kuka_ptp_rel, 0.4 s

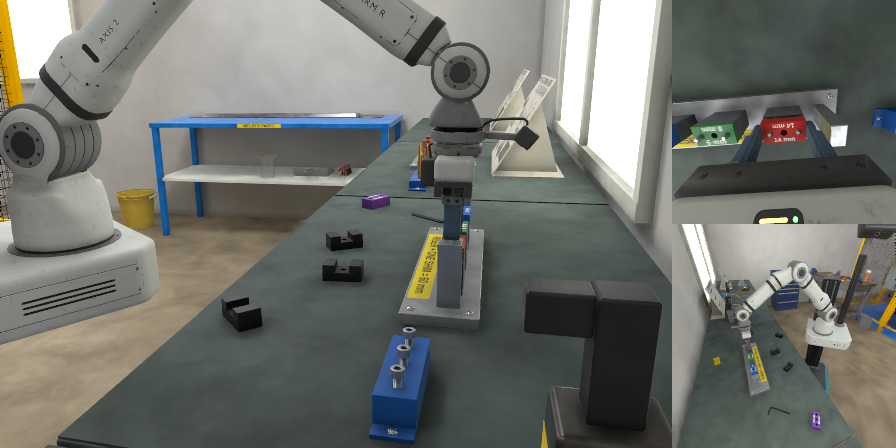R joints 53 40 87 0 53 3, 422 -482 84, 0 1 -100, -83 -56 0, 60. Torso joints 499. Base. Camera -192 -951 323, 63 73 -27, 75 -66 -2

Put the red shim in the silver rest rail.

PTP_REL {A1 -0.01, A2 0.54, A3 0.13, A4 0.00, A5 -0.63, A6 0.01}
GRIP(70.6)
